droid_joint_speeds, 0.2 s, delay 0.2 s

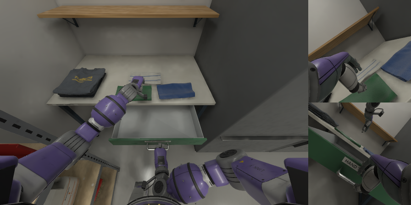R joints 32 19 -116 90 -42 -92 122, 234 -22 746, 44 0 -90, 90 0 44, 29, tips 15 25 124, 21 69 125, 4 69 125, -13 70 122. L joints 36 20 -40 86 -6 -41 43, 594 82 952, 47 -7 -88, -87 13 -48, 44, tips 15 -17 125, 21 -76 126, 4 -76 125, -13 -77 122. Torso joints 540. Base. Head 0 52. Camera 78 0 1428, 62 0 -78, 0 -100 0

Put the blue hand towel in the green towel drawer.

[0.42, 0.34, -0.10, 0.86, 0.32, -0.19, -0.27, 0.62, 0.000, -0.007, 0.000, 0.000, 0.007, 0.000, 0.000, 0.007, 0.000, 0.000, 0.007, 0.000, -0.03, -0.20, 0.01, -0.01, -0.14, -0.33, 0.07, 0.49, 0.000, 0.000, 0.000, 0.000, -0.006, 0.000, 0.000, 0.000, 0.000, 0.000, -0.006, 0.000, 0.001, 0.000, 0.000, 0.00, 0.00, 0.00]
